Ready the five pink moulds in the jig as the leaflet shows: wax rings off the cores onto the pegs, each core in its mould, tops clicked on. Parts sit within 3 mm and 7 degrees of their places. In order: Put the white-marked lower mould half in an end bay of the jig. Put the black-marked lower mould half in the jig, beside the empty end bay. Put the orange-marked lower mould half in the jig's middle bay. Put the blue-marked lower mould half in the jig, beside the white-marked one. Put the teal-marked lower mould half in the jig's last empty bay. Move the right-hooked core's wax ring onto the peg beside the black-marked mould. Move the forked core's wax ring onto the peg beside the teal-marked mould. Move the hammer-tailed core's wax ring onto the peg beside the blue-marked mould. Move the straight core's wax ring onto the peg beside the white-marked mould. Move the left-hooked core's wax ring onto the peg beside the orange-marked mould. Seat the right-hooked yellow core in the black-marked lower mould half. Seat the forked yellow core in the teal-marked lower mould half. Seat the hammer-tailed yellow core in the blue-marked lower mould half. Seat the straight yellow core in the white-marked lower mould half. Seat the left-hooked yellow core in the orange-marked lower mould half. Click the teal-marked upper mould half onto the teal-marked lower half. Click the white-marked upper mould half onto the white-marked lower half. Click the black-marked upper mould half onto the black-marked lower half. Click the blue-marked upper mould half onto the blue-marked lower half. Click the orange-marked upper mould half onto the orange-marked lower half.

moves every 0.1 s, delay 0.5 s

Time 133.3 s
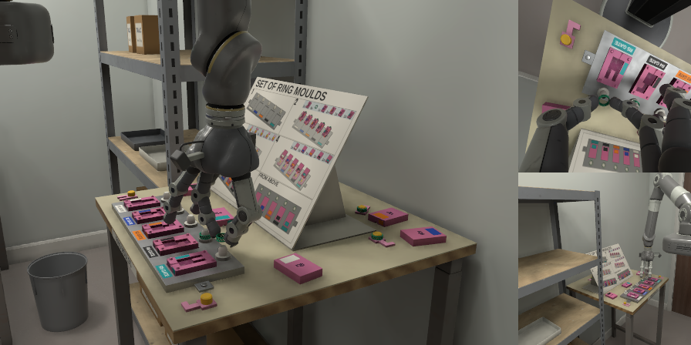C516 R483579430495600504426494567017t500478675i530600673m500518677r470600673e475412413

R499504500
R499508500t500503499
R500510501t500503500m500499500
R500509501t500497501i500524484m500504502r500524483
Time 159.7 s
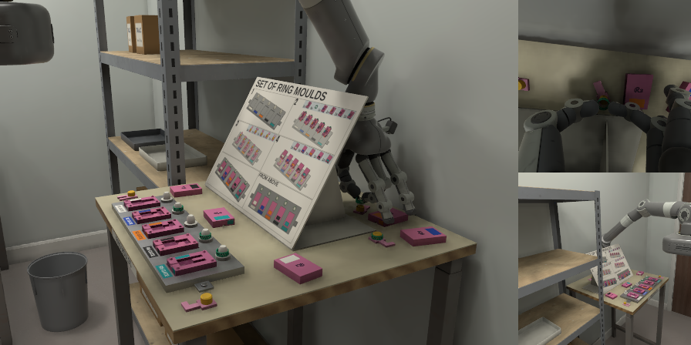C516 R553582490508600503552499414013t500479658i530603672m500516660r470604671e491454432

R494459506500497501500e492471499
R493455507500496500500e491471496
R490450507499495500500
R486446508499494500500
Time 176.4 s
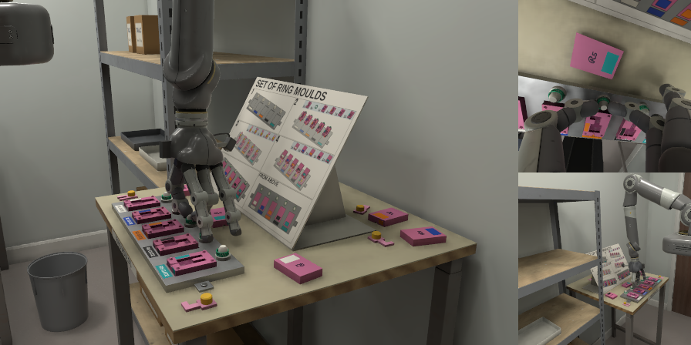C516 R466587465498599488563492423015t500478658i530600674m500516661r470599674e465419477

Ri500511491
R500498500i500509492r500503497
R500490500i500505496r500505496
R500481500i500504497
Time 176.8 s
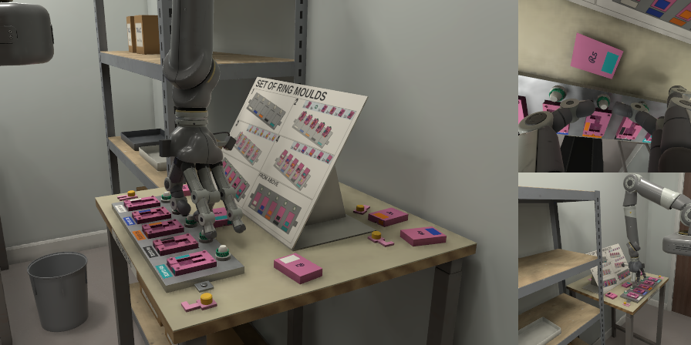C516 R466586465498599488563492423029t500472657i530614666m500525660r470618663e464419477

R499477500r500503497
R499480500r500505496
R500489500i500501499
hold
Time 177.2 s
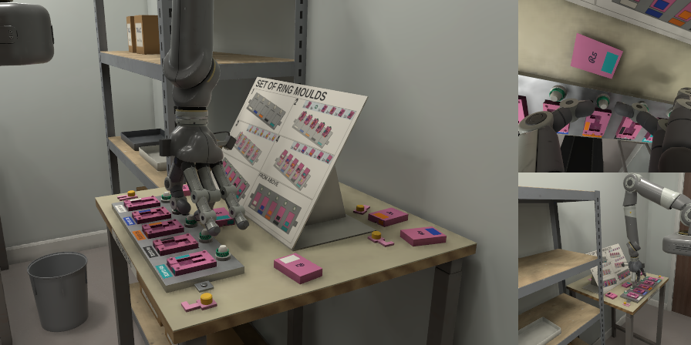C516 R466584465498599488563493423030t500472657i530622659m500526660r470619662e462417478

R500500500
R500500500
Rt500500501i500502498
Rt500493508m500507507
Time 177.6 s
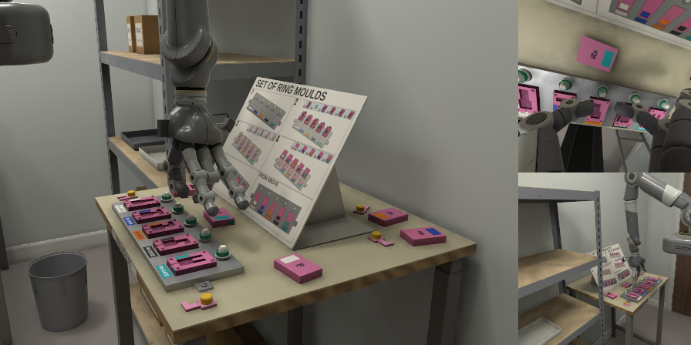C516 R466576465498599489563493423030t500472657i530624658m500526660r470622660e454410482

Rt500475518m500527517
Rt500451520m500550519
Rt500449512m500554510
Rt500462502
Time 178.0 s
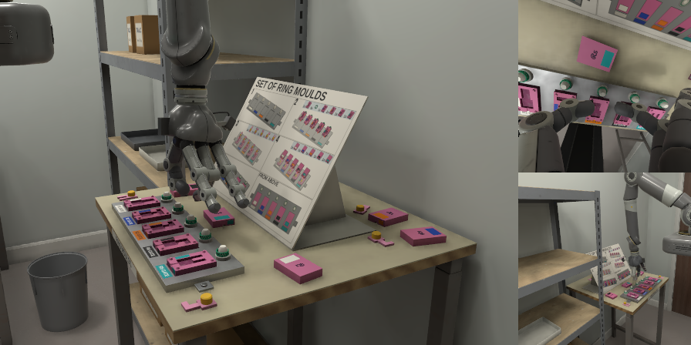C516 R466576465498599489563493423030t500472658i530623658m500526660r470624658e453410483

Rt500478497m500517497
Rt500489497
Rt500494498
R500500499t500502499i500502498m500497500r500501499
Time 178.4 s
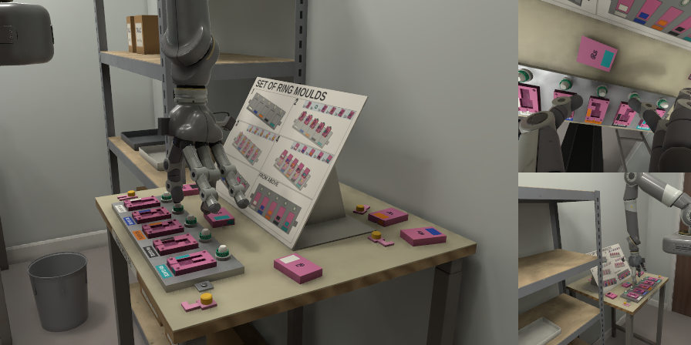C516 R466576465498599488563492423119t500430680i530623659m500573681r470624658e453410483

R501500496t500511499m500489500
R501499493m500489499
R502499488500501499500t500510499m500490499
R503499482501502499500t500508499m500490499
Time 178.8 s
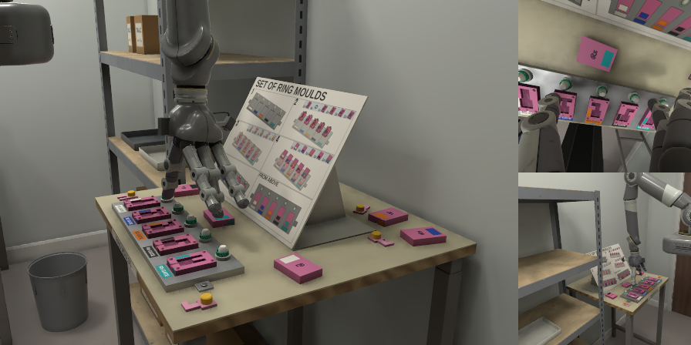C516 R466576465498599488563492423152t500409677i530623659m500590678r470624658e453410483

R505498476t500507500m500488500
R506497472501502500500t500506500m500488500
R506498470501502500500t500507500m500487500
R507498467501502499500t500507500m500488500
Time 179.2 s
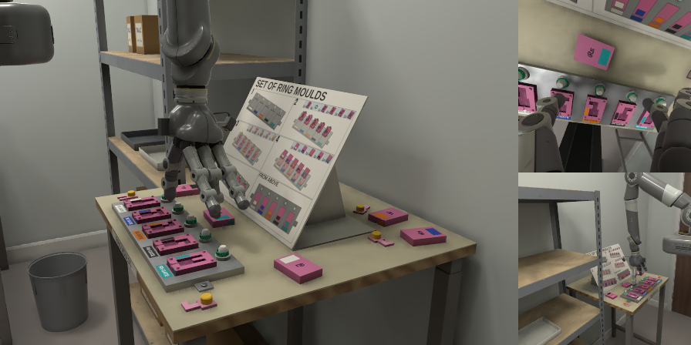C516 R466576462498599488562492422134t500420676i530622659m500577678r470623659e456409479

R507498465502503499500t500508500m500488500
R507498465502503500500t500508500m500488500
R507499466501503500500t500509500m500488500
R507499467501503499500t500509500m500488500
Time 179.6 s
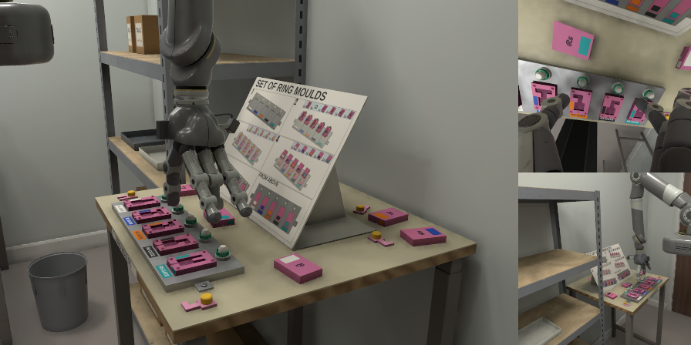C516 R469575450498599490560493420111t500428676i530622659m500563678r470623659e466408461

R507499466501502499500t500510499m500488500
R507499465501502499500t500510500m500488500
R507500466502503499500t500510500m500488500
R507501467502503499500t500512500m500488500
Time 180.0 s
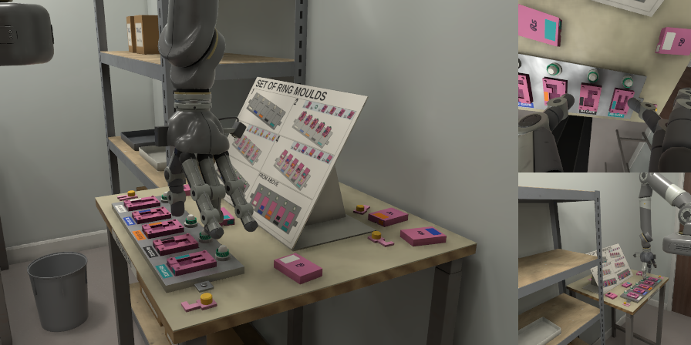C516 R472574435499600492557494418088t500436676i530622659m500548678r470623659e471407440

R507502466501503499500t500512500m500490500
R507503467501503499500t500512500m500495500
R506504473501502499500t500512500m500497500
R505506478501501499500t500512500
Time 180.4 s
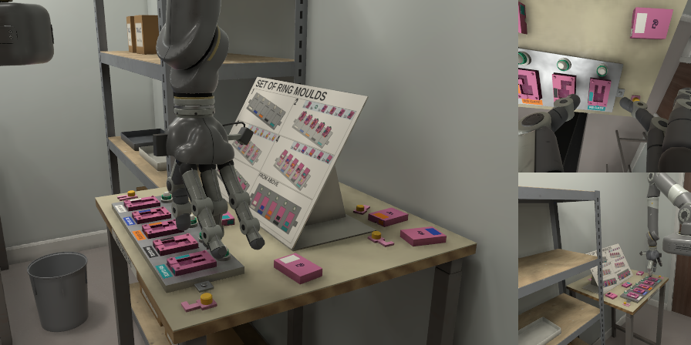C516 R475574420500600494554495416063t500447676i530622659m500534678r470623659e472406422

R504509483t500512500
R502510489500501500500t500501499m500497499
R501509494t500503499i500499500m500492498r500499501
R500508498t500502500i500503497m500501500r500502498
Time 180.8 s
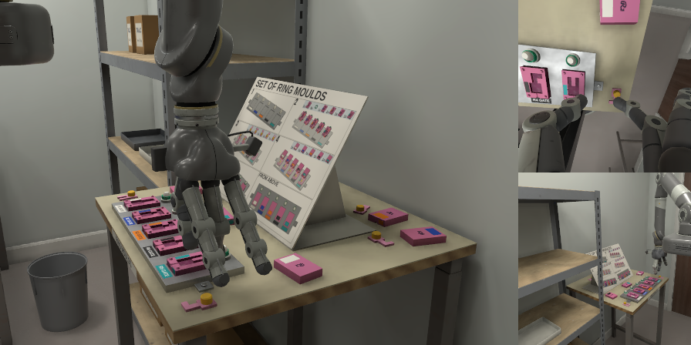C516 R478575406501600496550496414041t500460676i530622659m500525678r470623659e471408409

R500507500t500505500i500502498m500498500r500501499
R500505500t500506499i500500499m500497499r500497502
R500503500t500501500i500505495m500502501r500503497
R500502500t500502500i500503497
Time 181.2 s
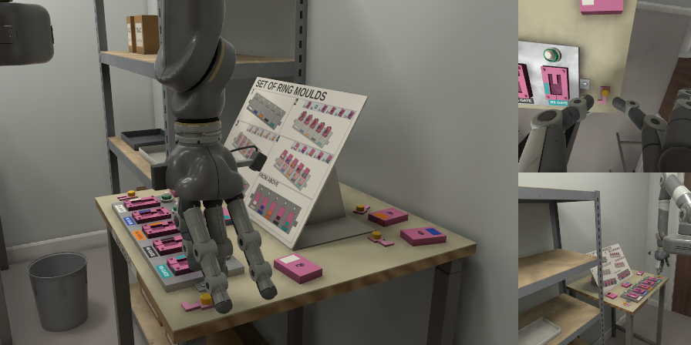C516 R479580400501600497550497413030t500468676i530621660m500522677r470623659e472412402

R500502500i500508493r500503497
Rr500503497
Rm500501500r500503497
Rr500503497
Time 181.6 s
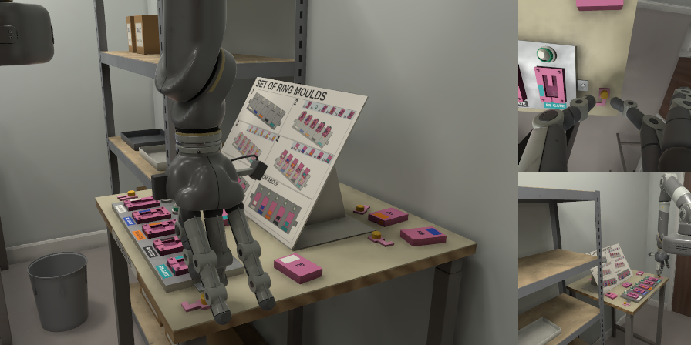C516 R479582400501600497549497413023t500473675i530617664m500519677r470618663e473414401

Ri500505496
R500503500500502500500r500503497
R500508500500504500500i500502498
R501510500r500505495
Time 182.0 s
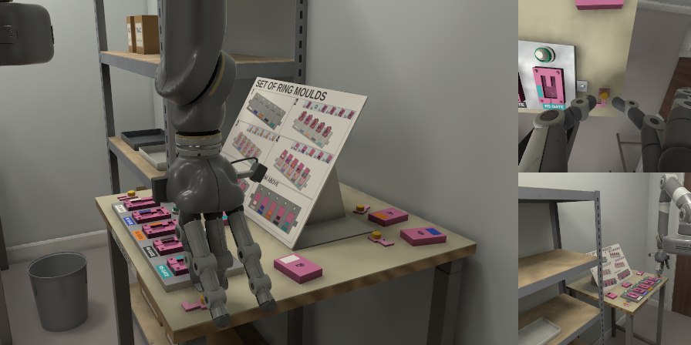C516 R479583400502600497549496413026t500474675i530621660m500523678r470618663e473415401

R501510500r500506495
R500507500e501508489
R500504500e500504492
Rr500505496e500502497
